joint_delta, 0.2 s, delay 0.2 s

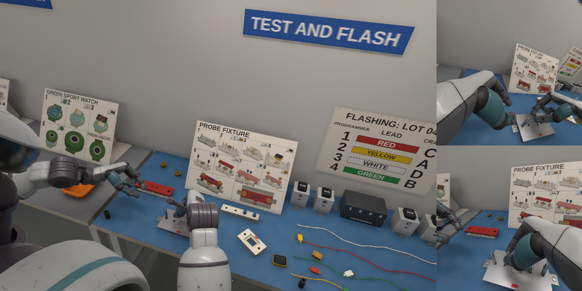R joints 32 18 -22 127 32 -77 39, 570 19 65, -9 56 -82, 99 16 0, 0, tips 21 47 153, 24 71 155, 9 55 83. L joints 16 66 -15 137 38 -33 86, 534 170 130, 13 -78 -61, -98 -17 0, 8, tips 21 -38 154, 23 -78 155, 9 -54 93. Torso joints 460. Camera 50 -398 858, 72 37 -59, 49 -87 4

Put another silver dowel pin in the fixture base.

R488496489495495514494500t501506498i500495498m500499501 L498500501500499501500499t500500499i500500500m500500499
